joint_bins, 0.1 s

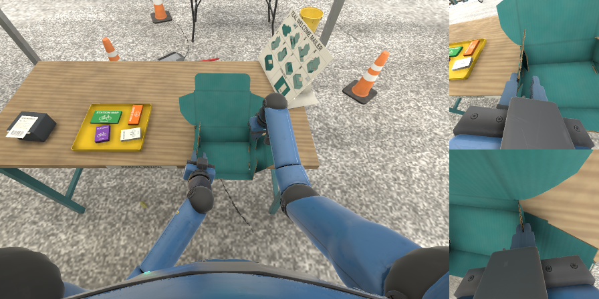R joints -6 29 73 9 -93 -6, 633 -126 874, 13 17 -98, 24 -96 -13, 2. L joints -33 -13 114 -47 -54 31, 509 94 924, 89 12 -44, -4 -94 -34, 26. Torso joints 697. Base. Head 0 57. Camera 100 -1 1609, 54 0 -84, 0 -100 0

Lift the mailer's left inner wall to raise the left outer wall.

128 128 128 128 128 128 1 128 129 128 128 126 127 70 128 128 128 128 128 128
